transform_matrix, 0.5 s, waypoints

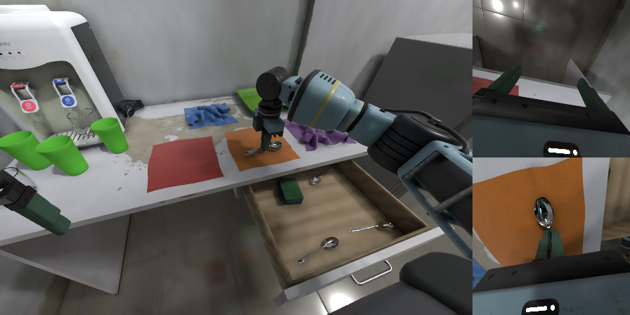R 643 -250 147, -1 -1 -100, -100 0 1, 4. L 420 242 282, 0 0 -100, 0 100 0, 110. Base. Head -17 43. Camera 244 -24 513, 70 -22 -68, -29 -96 0
right matrix: 0.000 -1.000 -0.010 0.643 -1.000 0.000 -0.009 -0.250 0.009 0.010 -1.000 0.147; gripper: 0.004
left matrix: -1.000 -0.001 0.000 0.420 -0.001 1.000 0.000 0.242 0.000 0.000 -1.000 0.282; gripper: 0.110
base: 0.000 0.000 0.000
head: -0.299 0.752

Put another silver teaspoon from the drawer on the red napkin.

right matrix: 0.000 -1.000 -0.010 0.643 -1.000 0.000 -0.008 -0.250 0.008 0.010 -1.000 0.147; gripper: 0.019
head: -0.301 0.751
